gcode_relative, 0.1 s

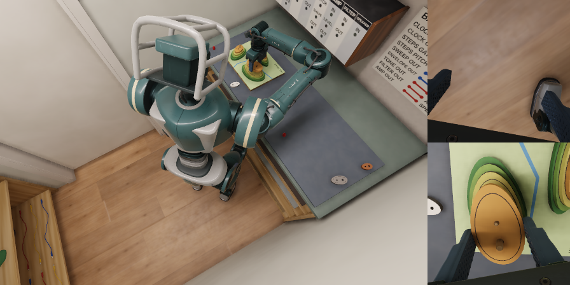R 483 -114 894, 0 0 -100, 91 -41 0, 57. L 153 362 340, 0 1 -100, 0 -100 -1, 110. Base. Camera -304 -264 1773, 33 21 -92, 36 -93 -8

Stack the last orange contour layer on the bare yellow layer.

T1 G91 G1 X0.1 Y0.0 Z-2.2 A0.0 B0.0 C0.0 S45.3
